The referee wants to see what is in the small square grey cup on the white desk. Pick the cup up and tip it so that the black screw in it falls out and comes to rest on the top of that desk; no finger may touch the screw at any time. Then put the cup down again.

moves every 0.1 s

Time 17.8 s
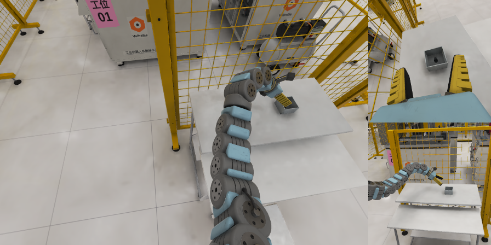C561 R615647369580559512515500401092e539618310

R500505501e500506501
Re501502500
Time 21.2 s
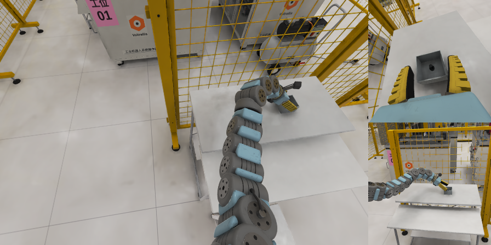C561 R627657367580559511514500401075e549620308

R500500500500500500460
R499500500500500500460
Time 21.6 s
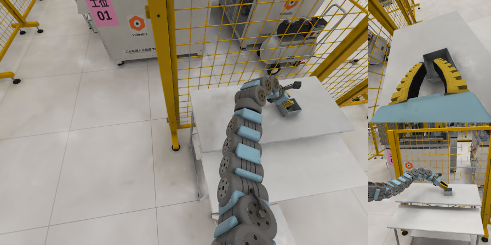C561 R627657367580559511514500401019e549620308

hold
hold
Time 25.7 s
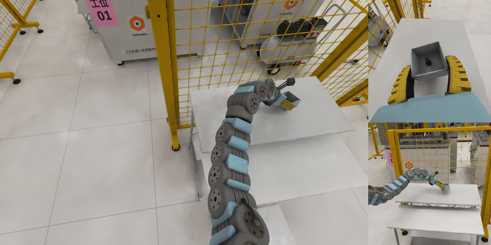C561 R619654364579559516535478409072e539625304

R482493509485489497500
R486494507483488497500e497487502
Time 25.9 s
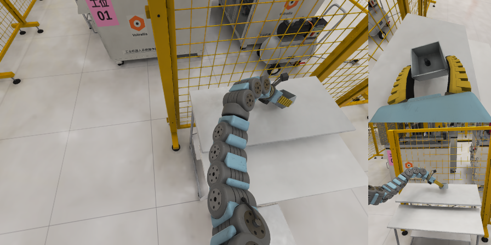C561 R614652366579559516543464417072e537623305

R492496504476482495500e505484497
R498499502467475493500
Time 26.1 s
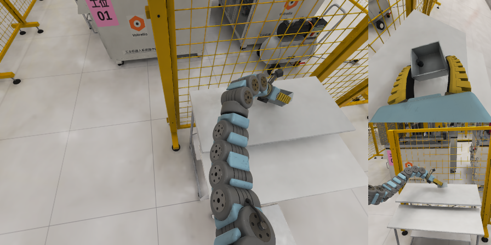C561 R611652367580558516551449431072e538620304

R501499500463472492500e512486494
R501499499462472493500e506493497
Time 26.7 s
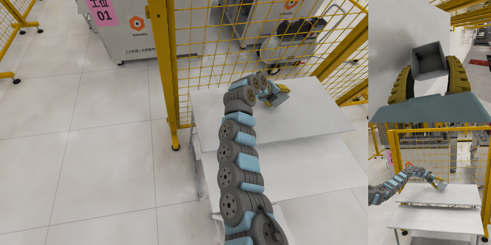C561 R612652367579559516552421533072e541615303

R501500500462472492500e498502501
R500501500462471492500e499502499
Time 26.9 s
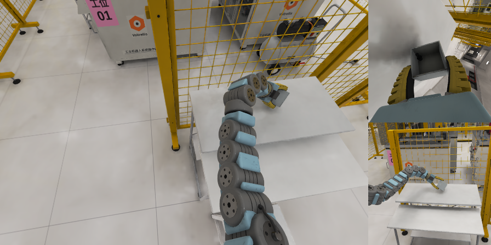C561 R612652367579559516537433564072e541616303

R500500500461471491500e500501500
R500500500462472491500e498502501
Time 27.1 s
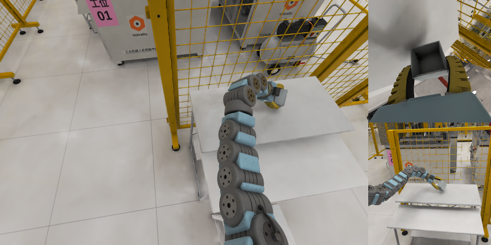C561 R612652367579559516521448583072e541616303

R500500501466475492500e497504502
R500503500476483491500e493510501
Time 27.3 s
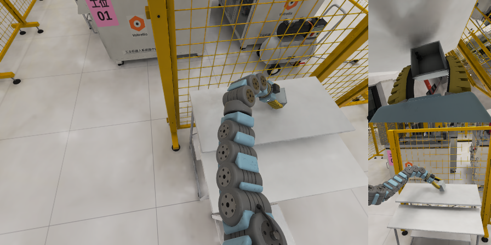C561 R612652367580558516495479598072e540617303

R501505500486490490500
R500506500492493489500
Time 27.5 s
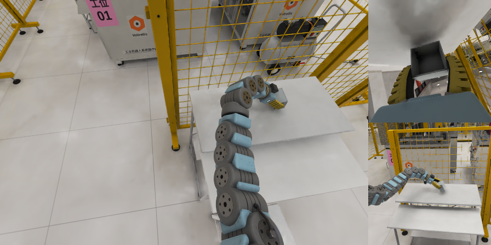C561 R612653367582554516486491599072e539619303

R501505500495495489500
R500505500497497489500
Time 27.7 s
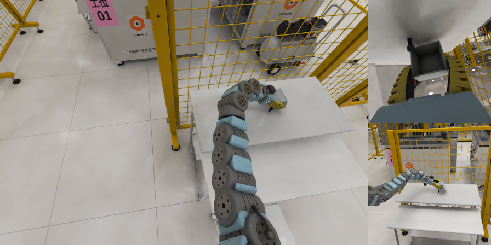C561 R612654368585549517483496598072e537623302

R499505500498498491500
R499503500499499495500
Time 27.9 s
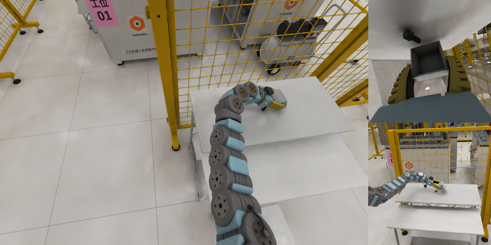C561 R612656367589542518480500598072e535627302

hold
R501499501
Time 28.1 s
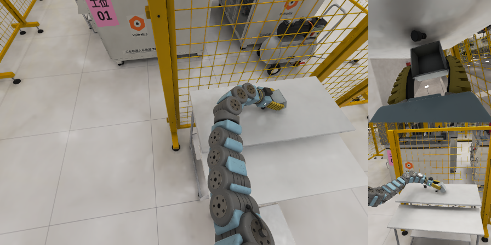C561 R612656367590541518480500598072e534627302

hold
hold
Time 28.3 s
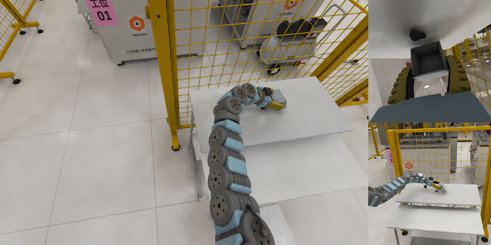C561 R612656368590541518480500598072e535627302

R501493500502501505500
R503485500503503510500
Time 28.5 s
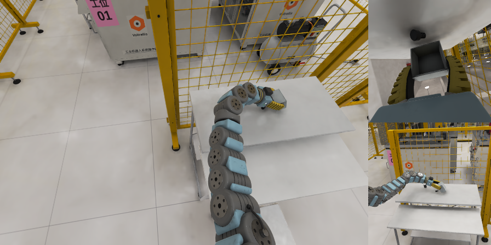C561 R612655367589543518481499598072e535626302

R504479501504504514500
R503478501507506516500e514472508
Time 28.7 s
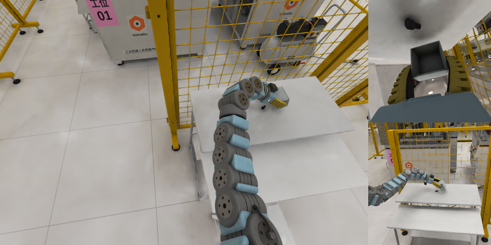C561 R613650368584551517484494598072e539619302

R501485500520514514500
R499495501533524510500
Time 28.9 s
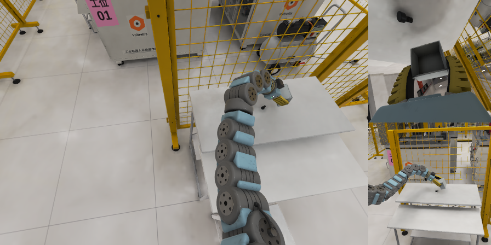C561 R613646368579558517495478598072e540616304

R498501500539530508500
R500500500542532508500
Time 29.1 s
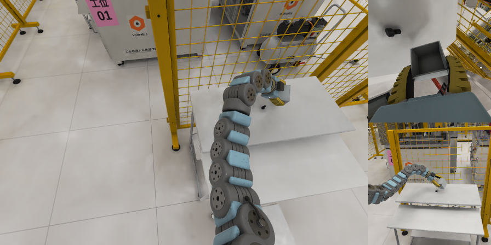C561 R613646368579559516518451585072e537619306

R501499500543532508500
R500500499543531508500
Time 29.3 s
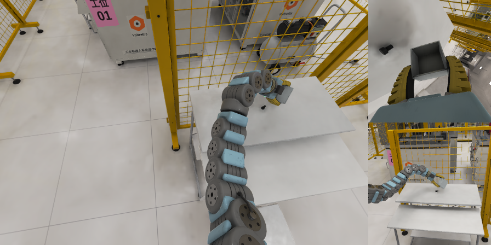C561 R613646368580558516540429558072e536621308

R499500499543531509500
R500501500543532509500
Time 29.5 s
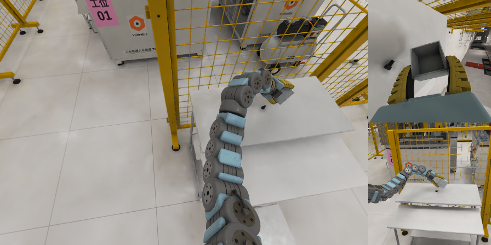C561 R613646368580558517555419521072e535623308

R500501501543532509500
R500500500543531509500
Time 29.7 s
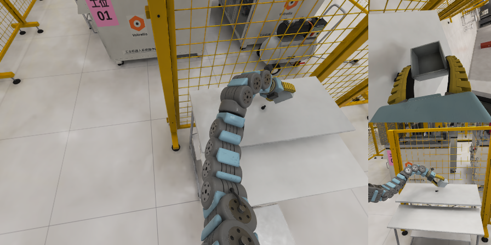C561 R613646368580558516560423480072e535624309

R500500499543531509500
R501501500541530509500
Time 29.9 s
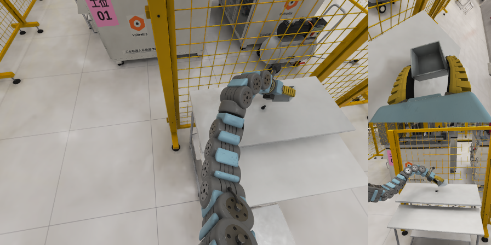C561 R613646368580558517558435451072e535625309

R510508499530523507500
R519515498519514504500
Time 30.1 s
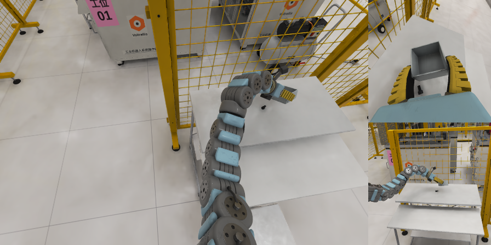C561 R615648368580558516545460421072e536625309

R523519497515510503500
R520520496514510503500
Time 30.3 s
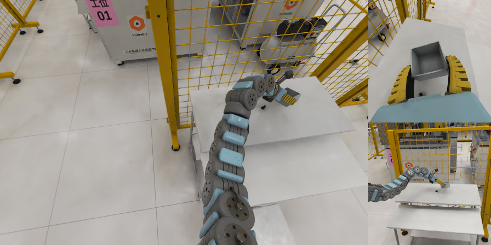C561 R620652367580558516539470413072e540627308

R516520498514510503500
R514518499514510503500
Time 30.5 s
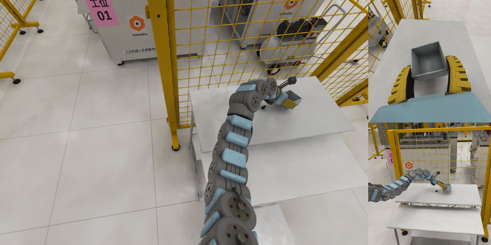C561 R624657366580558515532480407072e543628307

R511517498513509504500
R507516499512508503500
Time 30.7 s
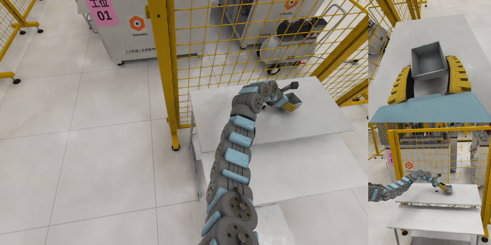C561 R626660366579559515526491404072e546629307

R504513499508505502500
R501509500504502501500
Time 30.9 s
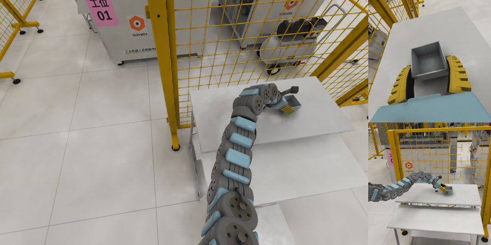C561 R627664366579559516521498402072e547630306

R500504500502501500500
hold
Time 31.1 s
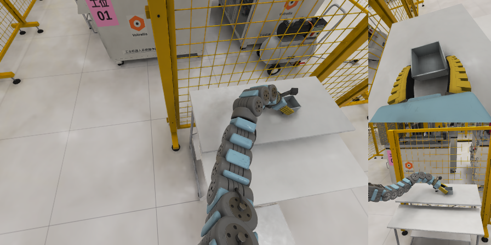C561 R627665366579559516520499402072e547631306

hold
R500500501500500500516
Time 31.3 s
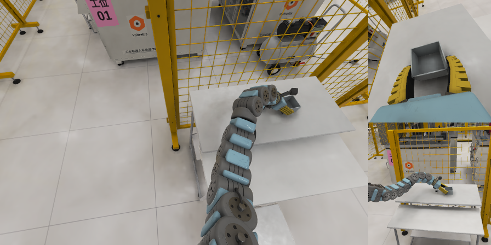C561 R627665366579559516520499402072e547631306

hold
hold
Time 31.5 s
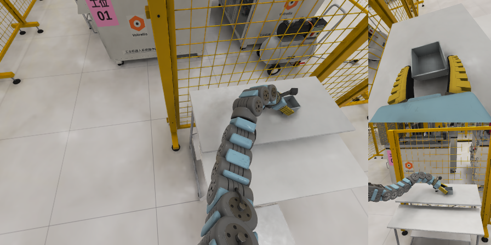C561 R627665366579559516520500402085e547631306

hold
R498499499
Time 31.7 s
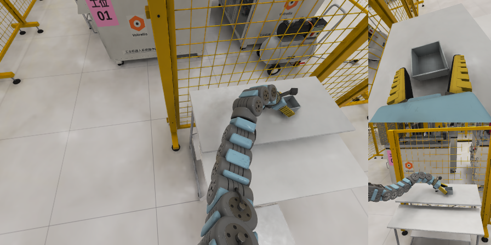C561 R627665366579558516520500402092e547631306

R493494498
R486488497
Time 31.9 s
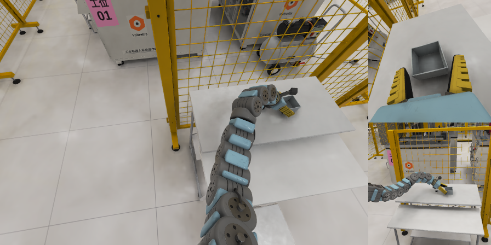C561 R626663365579558516520500402092e545631306

R478476497
R474464498
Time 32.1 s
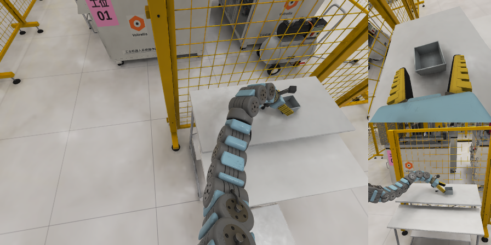C561 R623660365579559517521500402092e541631306

R478456505
R486451513
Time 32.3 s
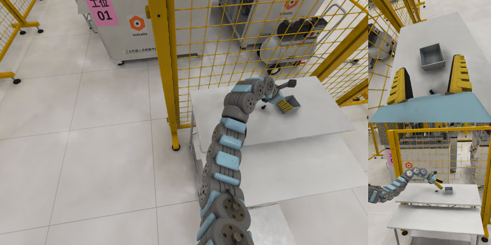C561 R616649366579559517521500402092e537627307

R490451520
R491455523
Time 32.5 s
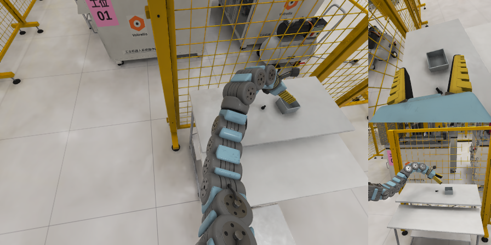C561 R614638370579558517521500402092e536619311

R495463519
R498475513
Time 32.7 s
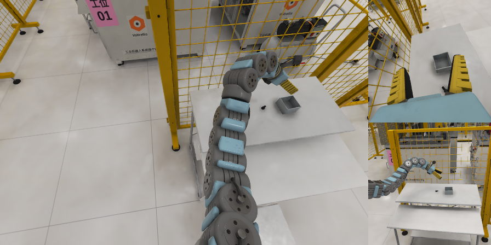C561 R612629374580558516520500402092e537611315

R500488506
R500496502
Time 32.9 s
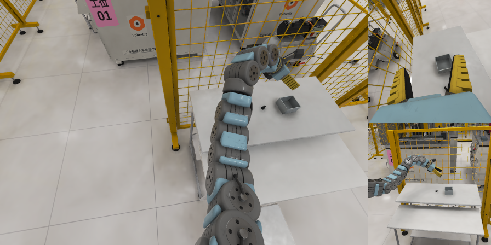C561 R612626376579559516520499402092e537607317

hold
hold
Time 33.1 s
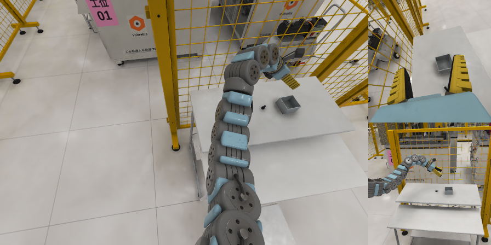C561 R612626376579559516520499402092e537607317

hold
hold
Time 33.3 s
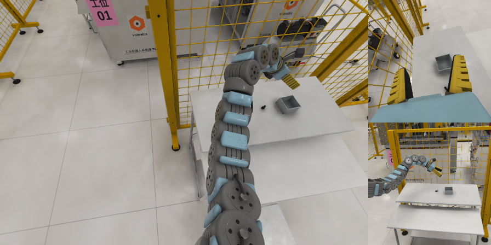C561 R612626376579559516520500402092e537607317

hold
hold
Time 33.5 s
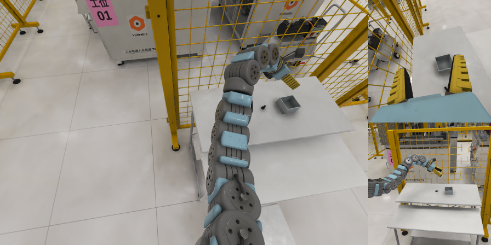C561 R612626376579559516520500402092e537607317

hold
hold
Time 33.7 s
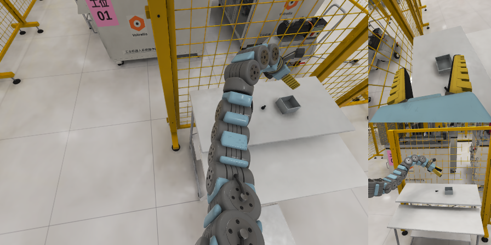C561 R612626376579559516520500402092e537607317

done
